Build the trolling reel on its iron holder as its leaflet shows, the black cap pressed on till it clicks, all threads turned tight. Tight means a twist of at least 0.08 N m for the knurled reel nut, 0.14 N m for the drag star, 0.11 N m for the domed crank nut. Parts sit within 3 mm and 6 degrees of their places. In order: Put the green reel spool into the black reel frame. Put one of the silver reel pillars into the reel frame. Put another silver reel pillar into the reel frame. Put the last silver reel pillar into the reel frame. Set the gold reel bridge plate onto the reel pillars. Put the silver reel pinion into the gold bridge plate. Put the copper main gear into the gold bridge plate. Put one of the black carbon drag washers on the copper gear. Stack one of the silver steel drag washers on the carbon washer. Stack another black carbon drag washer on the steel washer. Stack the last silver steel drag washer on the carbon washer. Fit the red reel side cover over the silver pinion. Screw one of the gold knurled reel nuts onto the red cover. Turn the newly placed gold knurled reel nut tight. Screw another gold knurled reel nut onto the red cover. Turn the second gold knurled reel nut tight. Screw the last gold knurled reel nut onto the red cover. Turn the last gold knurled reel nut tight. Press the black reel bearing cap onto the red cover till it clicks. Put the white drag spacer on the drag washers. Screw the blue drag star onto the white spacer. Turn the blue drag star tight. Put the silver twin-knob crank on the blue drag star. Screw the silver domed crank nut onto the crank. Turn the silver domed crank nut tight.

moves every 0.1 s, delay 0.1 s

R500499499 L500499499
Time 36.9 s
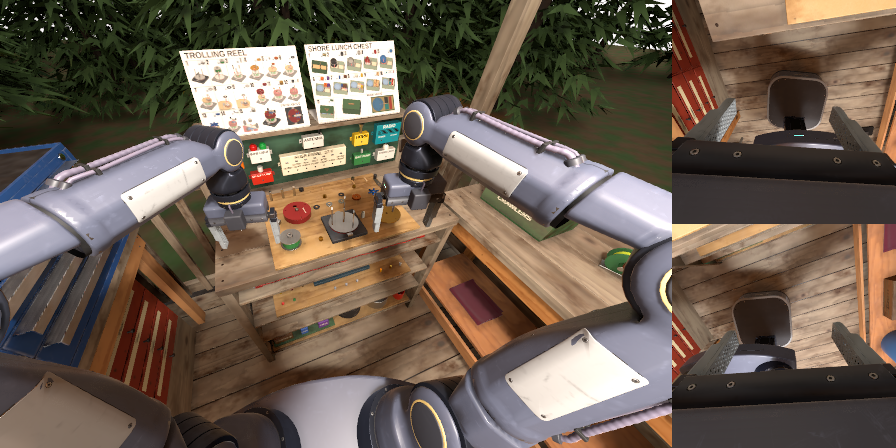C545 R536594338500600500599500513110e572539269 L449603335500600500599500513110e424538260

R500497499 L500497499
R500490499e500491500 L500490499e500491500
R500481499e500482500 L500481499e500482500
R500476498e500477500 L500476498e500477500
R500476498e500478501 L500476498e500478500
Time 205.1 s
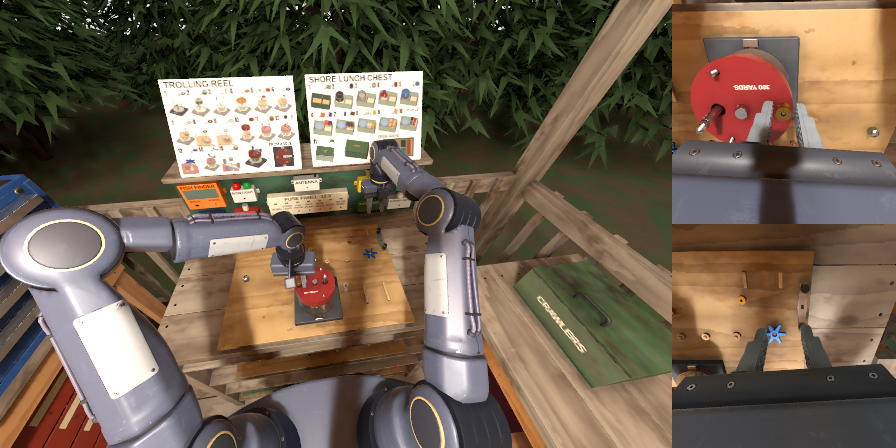C545 R535639404501600500598500521038e552575327 L471651335500600500403500477025e417556291

L500499499500441500500
L500499499500442500500
L500499499500442500500
L500499499500442500500
L500499499500442500500
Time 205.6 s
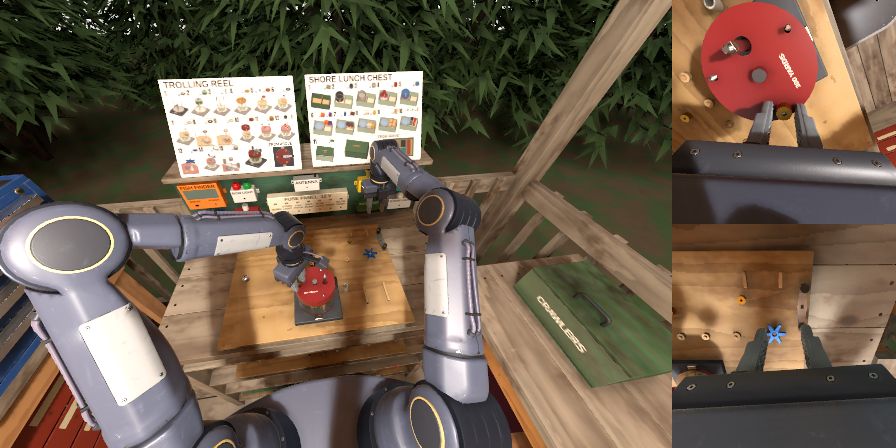C545 R535639404501600500598500521038e552575327 L471651335500600500472500404025e423551288

L500499499500441500500
L499500499500442501500
L499500499500441501500
L500499499500441500500
L500499499500442500500
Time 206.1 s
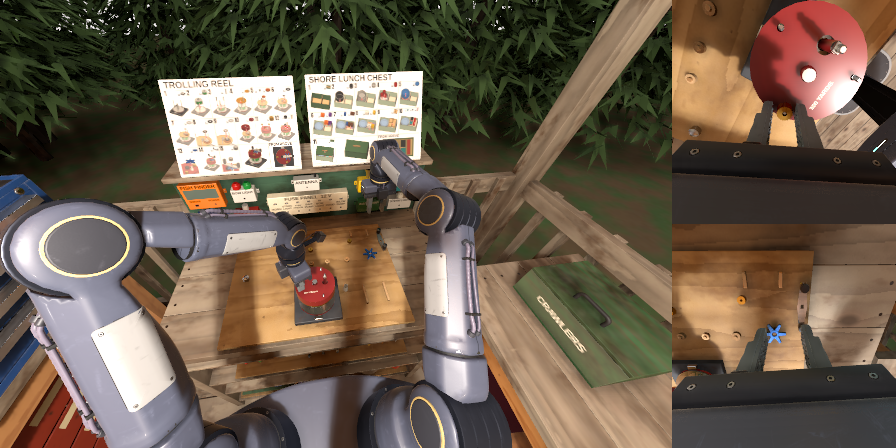C545 R535639404501600500598500521038e552575327 L471651335500600500571500430025e431547285

L500499499500442500500
L500499498500442500500
L500499498501442500500
L500500499501442500500
L500500499500441500500
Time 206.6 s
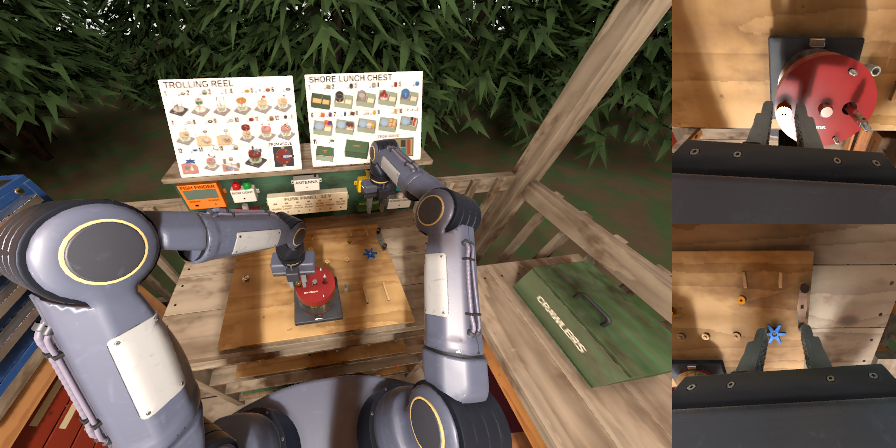C545 R535639404501600500598500521038e552575327 L471651335500600500596500527025e439544282

L500500499500441500500
L500499499500441500500
L499499499500442500500
L499499499500443500500
L500500499500441500500
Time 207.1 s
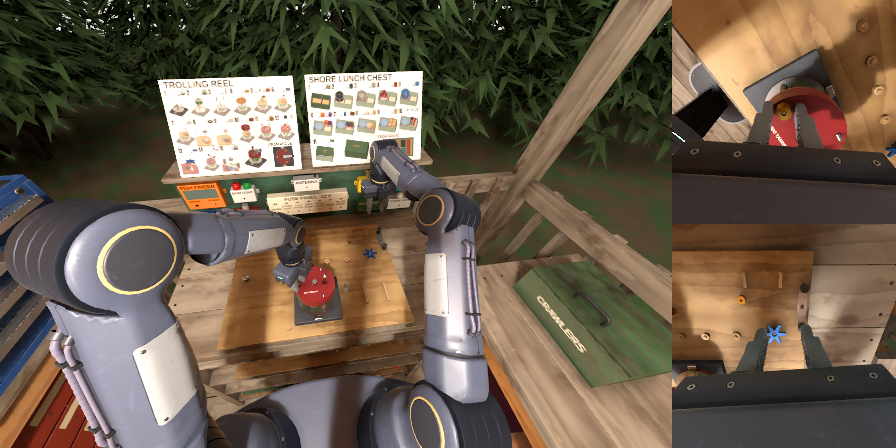C545 R535639404501600500598500521038e552575327 L471651335500600500523500597025e448542279

L500500499500442500500
L500499499500443500500e516499496
L500499499501445500500
L499499499500465500500
L499499498500487500500
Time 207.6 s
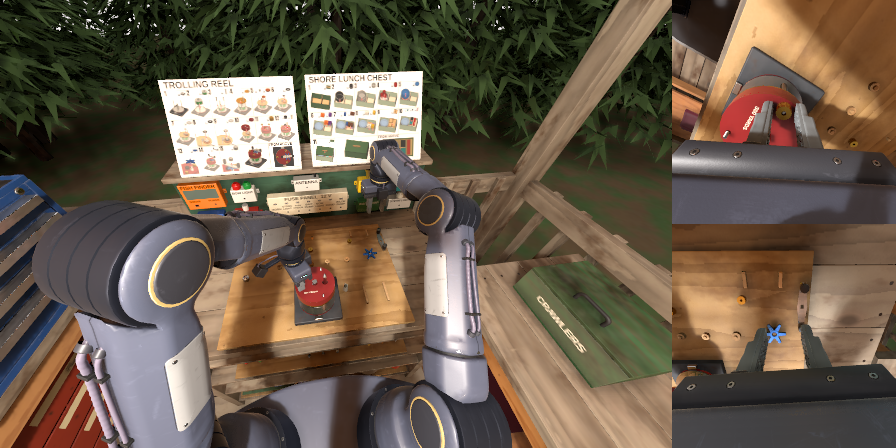C545 R535639404500600500598500521038e552575328 L471651335500600500436500577025e456542276

hold
L500500499
L500500499500501500475
L500500499500504500500
L500499499500511500500
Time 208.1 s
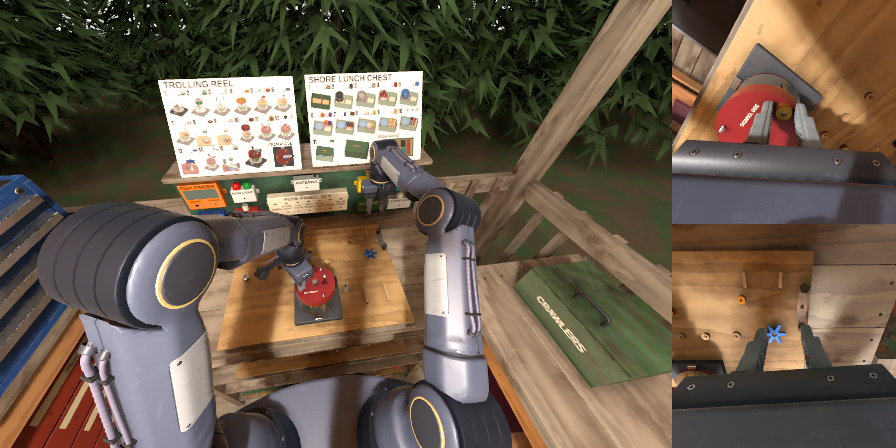C545 R535639404500600500598500521038e552575327 L471651335500600500436500577017e456542276

L499499499500529500500
L499499499500547500500
L499499499500557500500
L499499499500558500500
L500499499500557500500
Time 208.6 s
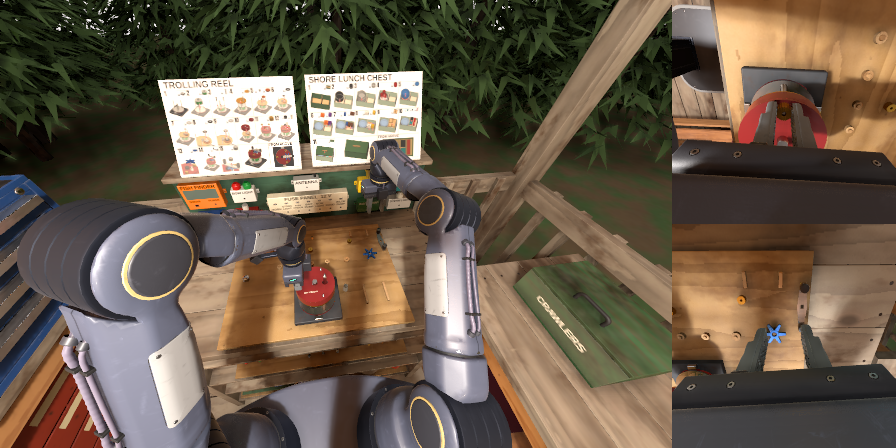C545 R535639404500600500598500521038e552575327 L471651335500600500512500599016e448542279

L500499499500557500500
L500499499500558499500
L500499499500559499500
L499499499500559500500
L499499499500558500500
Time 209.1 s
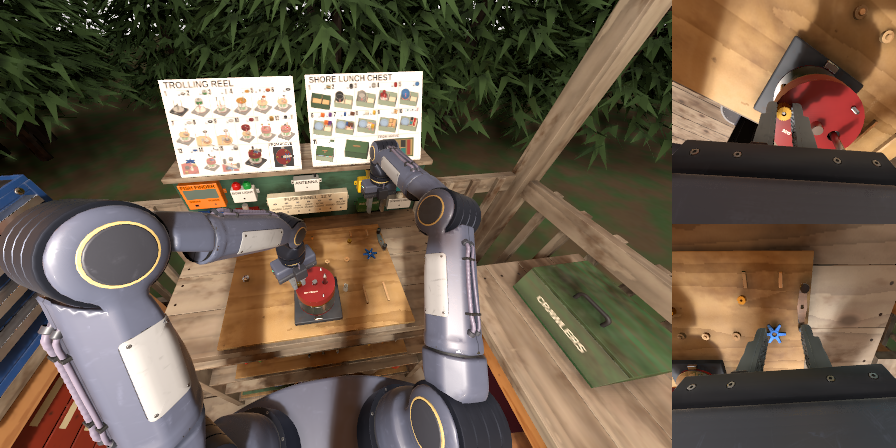C545 R535639404500600500598500521038e552575327 L471651335500600500592500538016e439544282

L499499499500558500500
L500499499500557500500
L500499499500557500500
L500499499500557500500
L500499499500559500500
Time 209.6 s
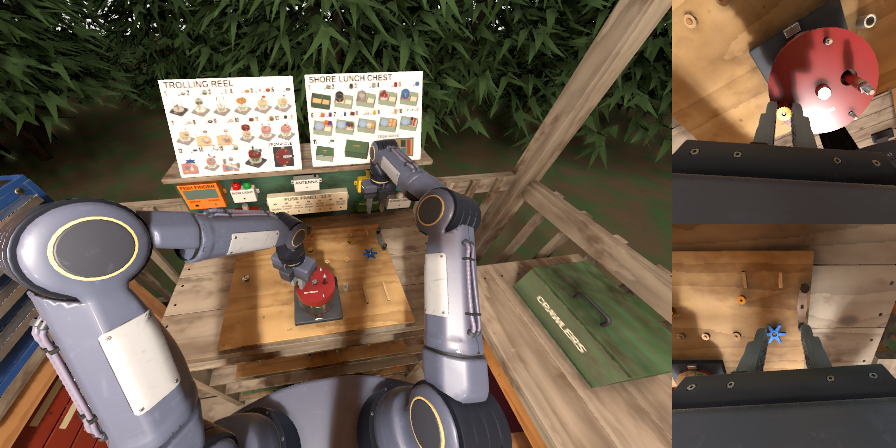C545 R535639404500600500598500521038e552575327 L471651335500600500579500439016e432547285

L500499499500559500500
L500499499500559500500
L500499499500558500500
L500499499500558500500
L500499499500559500500
